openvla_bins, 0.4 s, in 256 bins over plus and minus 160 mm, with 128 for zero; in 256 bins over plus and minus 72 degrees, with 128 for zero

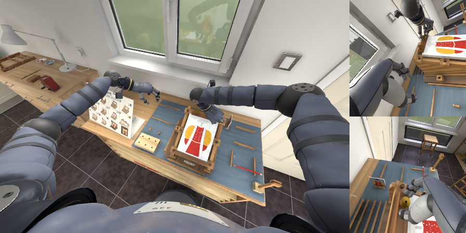R 226 0 674, 16 25 95, 80 53 -28, 39, tips 15 20 125, 23 74 126, 6 74 126, -9 40 66, -21 39 60. L -129 -90 666, 26 54 80, -94 33 7, 40, tips 15 -19 125, 24 -74 126, 6 -75 125, -10 -40 66, -21 -39 59. Base. Head 6 52. Camera 1557, 0 -61 -79

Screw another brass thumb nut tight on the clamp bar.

128 128 128 128 128 128 79 128 134 128 128 122 128 128 122 128 128 128 128 128 128 128 128 128 128 128 128 128 106 128 128 128 128 128 128 128 128 128 128 128 128 128 128 128 128 128 128 128 128
